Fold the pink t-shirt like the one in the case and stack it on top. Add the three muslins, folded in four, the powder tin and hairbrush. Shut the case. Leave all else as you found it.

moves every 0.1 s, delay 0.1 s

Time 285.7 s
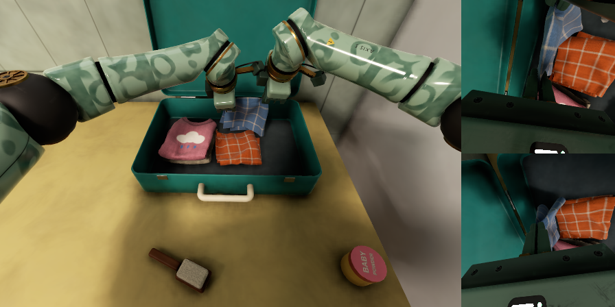C548 R527582375491588546494545411002e586541302 L500590377510586550504550413004e437539306 E500548

R500507484498500500500 L499506488
R499508483497500500500 L500506488
R500509484497500500500 L500507488
R500510485496499500500 L500507488
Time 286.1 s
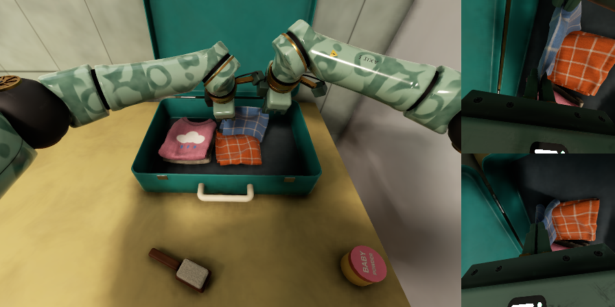C548 R527586368491590543494542410002e589542301 L500593372510586550504550414004e434541306 E500548

R500510485496499500500 L500507488
R500511484496500500500 L500508489499500500500
R500512485496500500500 L500508489
R500512486496499500500 L499508489499500500500
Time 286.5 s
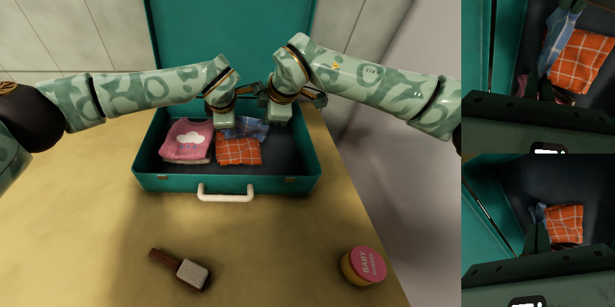C548 R527591362491592537495537407002e591545300 L500597367510586549504549413004e431543305 E500548

R499512486496499500500 L499508489
R500512486496500500500 L500509490498501500500
R500514486495500500500 L500510490497501500500
R500515487495499500500 L500510490498500500500
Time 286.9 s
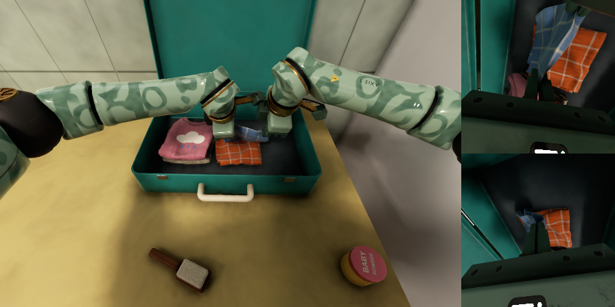C548 R527597356490595531495531405002e592547299 L500601363510588547503547412004e430545305 E500548

R500515488495499500500 L500510490498500500500
R500514488495500500500 L500510490497500500500
R500513490495500500500 L499509491497500500500
R500512491495499500500 L499508493497500500500
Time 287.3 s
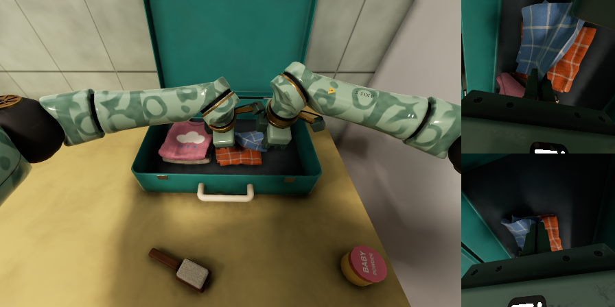C548 R527604351490597524496523403002e593551298 L500606359510589543503543410004e429547305 E500548

R500511492495499500500 L500507494497501500500
R501511493495500500500 L500507495497501500500
R501510495495500499500 L499506496497500500500
R501509496496500499500 L499505497497500500500
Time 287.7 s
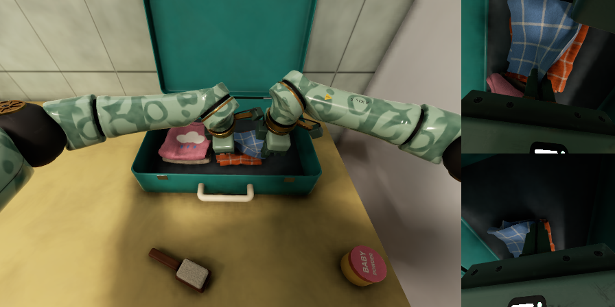C548 R527608348489598517497517402002e592552298 L500609356511591539503539408004e429548304 E500548

R501505497497500499500 L499502499
hold
L499498500
R501500499500500500500
hold
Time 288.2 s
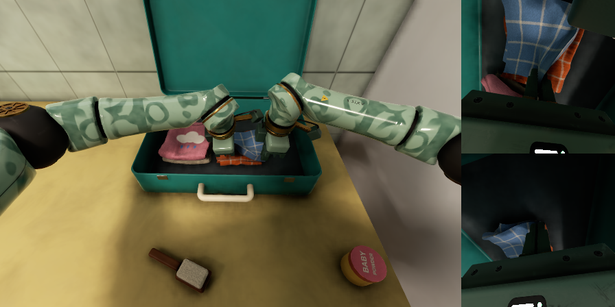C548 R527610348490598514497514401002e591553298 L500610356511592537502537407004e430549304 E500548

R501500499500500499510 L499498500500500500511
R501500497499500499508 L499498498498500500500
R500499496499500500507 L499497494496500500521
R500499496499500500500 L500496492495501500500
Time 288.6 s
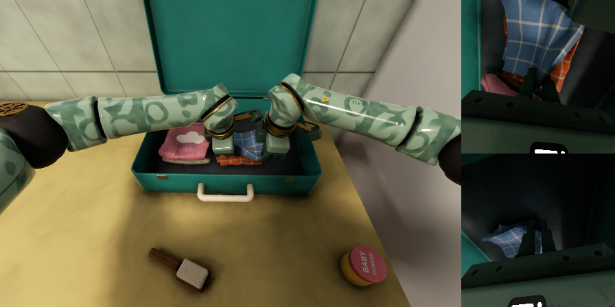C548 R527610347490599513497513401013e592553298 L499610355511593535502535406029e429549304 E500548

R500499495499500500510 L500496491495501500515
R500499496499500500500 L500496491495501500500
R500498497499500500505 L500495492495500500508
R500497497499500500500 L500494492495500501500
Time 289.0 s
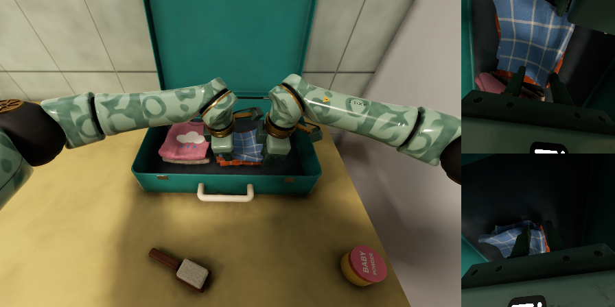C548 R527610345489599512497512401029e592553298 L499609352511595529501529404046e429548304 E500548

R500496497498500500500 L500494491495501501500
R500493498 L500493490495501500500
R500490499499499500503 L499492491496500500500
R501486499499499500500 L499492491496500500500
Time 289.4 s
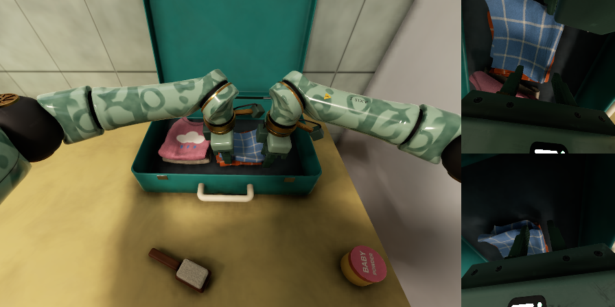C548 R527608345489599510497509400034e592552298 L499606348511597521500521402054e429546305 E500548

R501483499499500500500 L499491490496501500500
R501483498498499499500 L499489491496501500500
R502481497498498499500 L498486493496500501500
R503479496499496499500 L494482494495500501500
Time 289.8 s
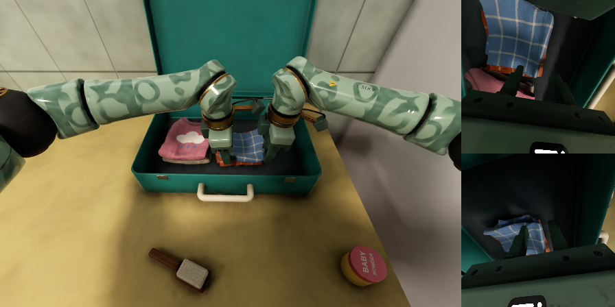C548 R527601344490599507499507400037e592547299 L499601344511598515500515401054e428542305 E500548

R505475495499494498503 L492477494495501501497
R505474493499493498500 L488474494496501502500
R506475492499492498500 L486474494496500503497
R506478491499490497500 L485477494496500502500
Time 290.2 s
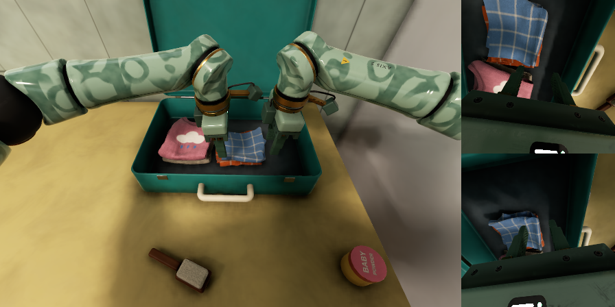C548 R529590342492600505508506401040e594539299 L495591342508599508499508400048e425535304 E500548

R505481490499487497500 L483480494497500502500
R504484489499484497500 L480482493498500503500
R504484488499482497500 L479483491498500503495
R504485487499482498500 L478484490498500502500
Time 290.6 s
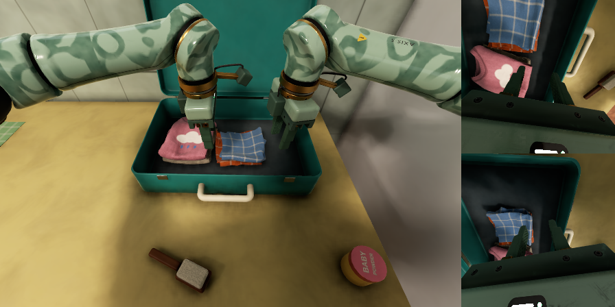C548 R531582337495600502530504405040e596532298 L487582339505600504499504400043e419529302 E500548

R503487487499482498500 L477485491498500502500
R503489487499482497500 L479487491498500503500
R503490489499483497500 L482489491498501503497
R503492490499483498500 L486492492
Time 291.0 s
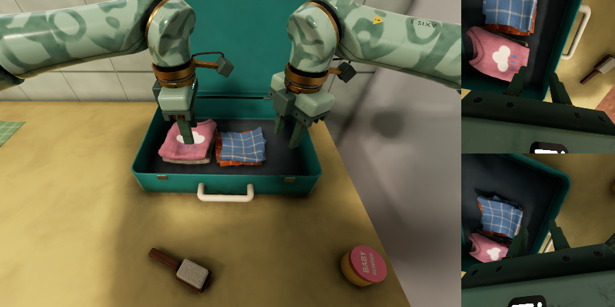C548 R533576332499600500556501417040e597527297 L477576335502600501499501400040e412524299 E500548

R503493491500482499500 L489494492499500501500
R502494492500482500500 L491495493
R502495492500482500500 L492495493
R502496493500482500500 L493496493
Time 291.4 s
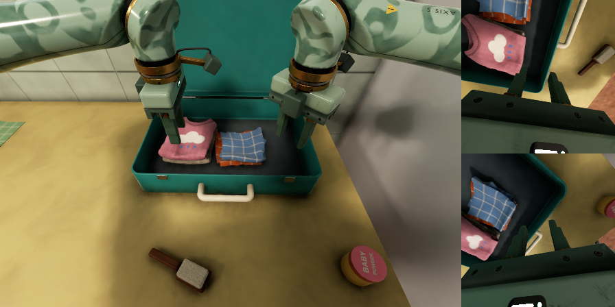C548 R534574328500600500576500436040e599524295 L472574332500600500498500400040e408523297 E500548

R501496494500482500500 L494496494
R501496495500482500500 L496497494
R501497495500484500500 L497498495
R500499497500490500500 L498499497
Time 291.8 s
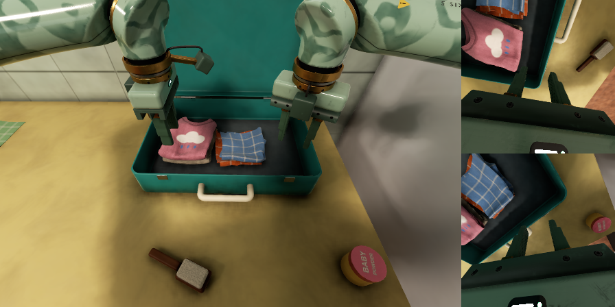C548 R534572326500600500590500456040e599523295 L470573329500600500498500400040e406523296 E500548

hold
R500499499
hold
hold
hold
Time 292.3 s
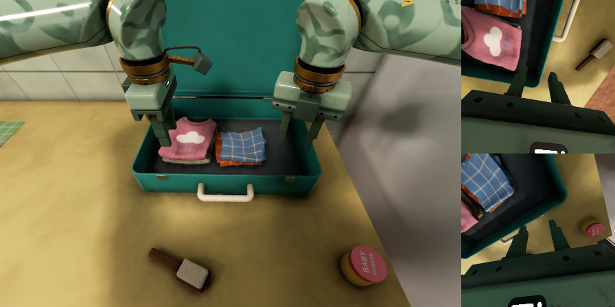C548 R534572325500600500593500464040e600522294 L469572329500600500498500400040e405523296 E500548

L501500499
hold
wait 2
B500501500
B500504500
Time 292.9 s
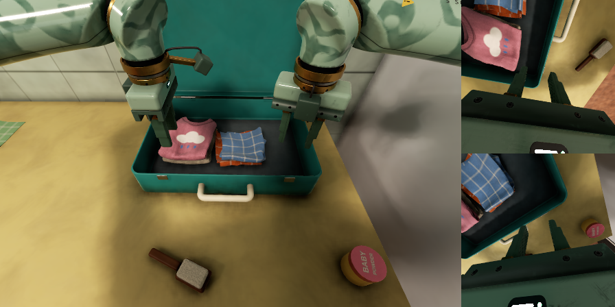C548 R534572325500600500593500464040e600522294 L470573329500600500498500400040e405523296 E500548

L500499499 B500509500
B500514500
B500520500
B500524500
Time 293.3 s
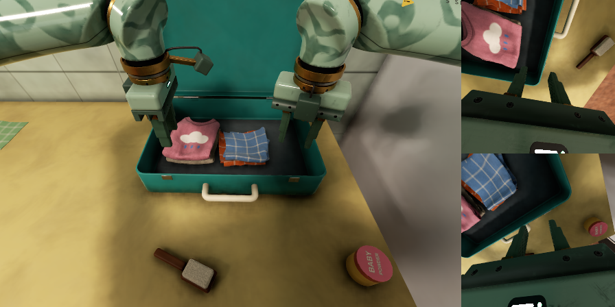C548 R534572325500600500593500464040e600522294 L470572329500600500498500400040e405523296 E500548

B501529499
B501533499
R499500500 B500537500
B500542500
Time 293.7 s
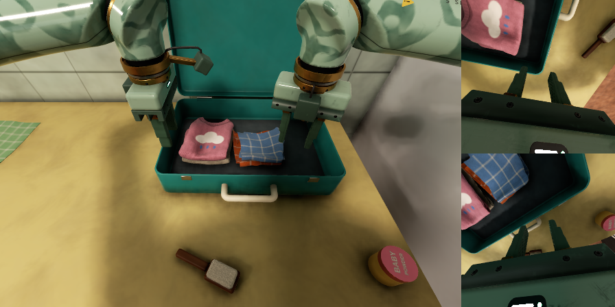C548 R534572325500600500593500464040e597522294 L470572329500600500498500400040e403523296 E500548

B501546499
B501549499
B500552499
B500556499
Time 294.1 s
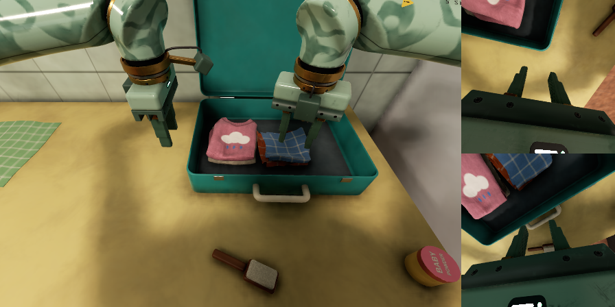C548 R534572325500600500593500464040e597522294 L470572329500600500498500400040e402523296 E500548

B501559500
B501562500
B500563499
B500565499
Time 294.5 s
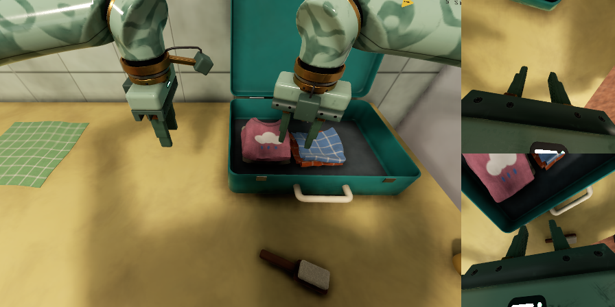C548 R535572325500600500593500464040e600522294 L470573329500600500498500400040e406523296 E500548

B501566499
B501567499
B501568499
B501567499
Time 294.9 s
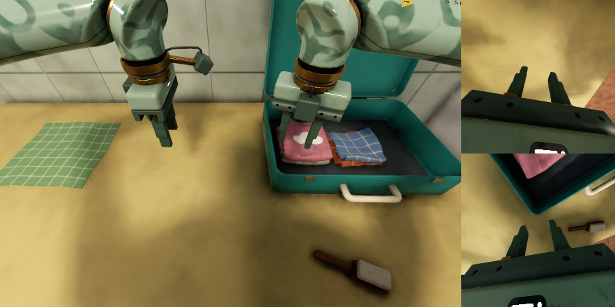C548 R535572325500600500593500464040e596522294 L470573329500600500498500400040e402523296 E500548

B501568499
B500567499
B500568499
B501566499
